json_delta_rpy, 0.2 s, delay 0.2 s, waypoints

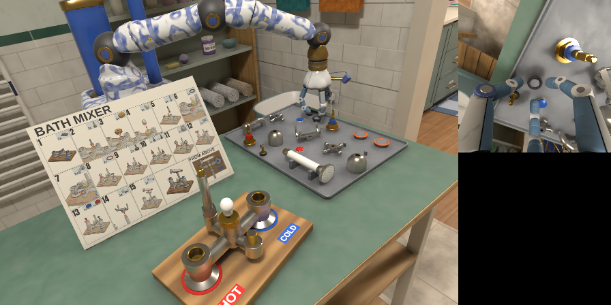R 428 528 46, 0 1 -100, 0 -100 -1, 43, tips 0 -30 147, 25 15 146, -25 15 147. Base. Camera 1072 -220 498, -74 43 -52, 56 82 -13

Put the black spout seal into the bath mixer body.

{"arm": {"position": {"x": 0.2, "y": 0.2, "z": -10.4}, "rotation": {"roll": 0.2, "pitch": 0.0, "yaw": -0.3}, "index": {"index_x": -0.2, "index_y": 0.1, "index_z": 0.0}, "middle": {"middle_x": -0.5, "middle_y": 0.1, "middle_z": -0.1}}, "base": {"forward": 0.0, "left": -0.6, "turn_left": 0.0}}
